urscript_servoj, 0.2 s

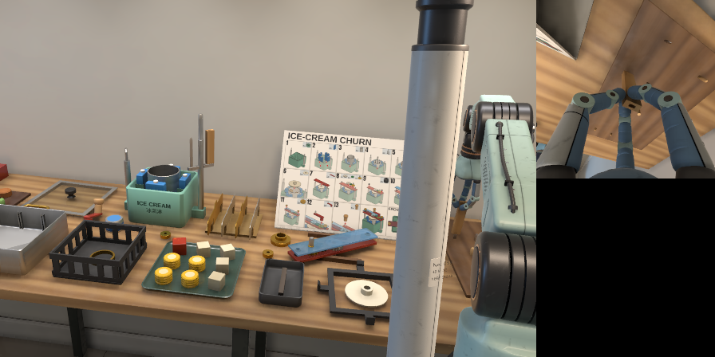R joints 37 59 42 5 72 78, 536 -412 123, 0 0 -100, -43 -90 0, 7, tips 0 -9 145, 12 5 145, -11 5 146. Torso joints 261. Base. Camera -418 513 679, 87 -30 -39, -31 -95 5
servoj([0.6407, 1.0295, 0.7283, 0.0910, 1.2600, 1.3568])
rq_move(243)
set_thumb([0.000, -0.009, 0.145])
set_index([0.012, 0.005, 0.145])
set_middle([-0.011, 0.005, 0.146])
set_torso([0.261])
set_base([0.000, 0.000, 0.0000])

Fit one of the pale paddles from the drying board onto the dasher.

servoj([0.6383, 0.9573, 0.7645, 0.0899, 1.2948, 1.3233])
rq_move(255)
set_thumb([0.000, -0.002, 0.141])
set_index([0.000, 0.001, 0.139])
set_middle([0.003, 0.001, 0.139])
